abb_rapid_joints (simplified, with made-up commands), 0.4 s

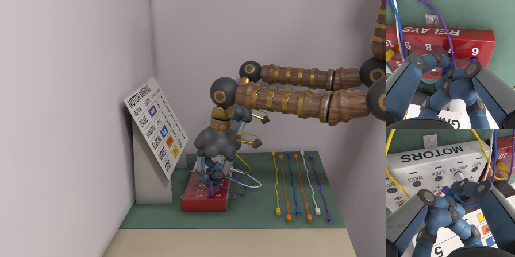R joints 23 4 -13 94 29 -78 -56, 670 -217 91, 39 40 -83, 59 59 55, 0, tips 0 17 150, 16 -2 179, 0 -24 111, -12 4 177. L joints 2 13 -18 85 11 -84 -28, 673 63 71, 18 -19 -97, -68 68 -26, 0, tips 0 -18 148, 16 -1 179, 0 24 111, -11 -1 177. Torso joints 604. Base. Camera 522 1474 600, 13 -96 -25, -99 -12 -6
T_ROB_R: MoveAbsJ [22.9,3.7,-13.4,93.5,28.6,-77.6,-56.0], v10, fine, tool0;
T_ROB_R: g_MoveTo 0.0;
T_ROB_R: Set_thumb [0.0,17.5,149.9];
T_ROB_R: Set_index [15.8,-2.2,179.1];
T_ROB_R: Set_middle [0.0,-24.5,111.2];
T_ROB_R: Set_ring [-11.6,3.6,177.4];
T_ROB_L: MoveAbsJ [1.6,13.1,-18.2,84.7,11.3,-83.6,-28.4], v10, fine, tool0;
T_ROB_L: g_MoveTo 0.0;
T_ROB_L: Set_thumb [0.0,-18.4,147.8];
T_ROB_L: Set_index [15.8,-1.2,179.5];
T_ROB_L: Set_middle [0.0,23.9,111.0];
T_ROB_L: Set_ring [-10.9,-0.5,176.9];
Set_torso [603.7];
Set_base [0.0,0.0,0.0];

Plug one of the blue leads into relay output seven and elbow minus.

T_ROB_R: MoveAbsJ [22.9,3.8,-13.5,93.5,28.6,-77.6,-56.0], v10, fine, tool0;
T_ROB_R: Set_thumb [0.0,21.2,145.7];
T_ROB_R: Set_index [11.6,-1.8,177.1];
T_ROB_R: Set_middle [0.0,-26.1,113.6];
T_ROB_R: Set_ring [-7.0,3.3,175.1];
T_ROB_L: MoveAbsJ [1.8,12.7,-18.2,84.1,11.2,-82.8,-28.8], v30, fine, tool0;
T_ROB_L: g_MoveTo 0.5;
T_ROB_L: Set_thumb [0.0,-21.0,146.5];
T_ROB_L: Set_index [9.1,-0.1,175.9];
T_ROB_L: Set_middle [0.0,25.7,112.9];
T_ROB_L: Set_ring [-4.5,-0.6,173.9];
Set_base [0.1,0.0,0.0];
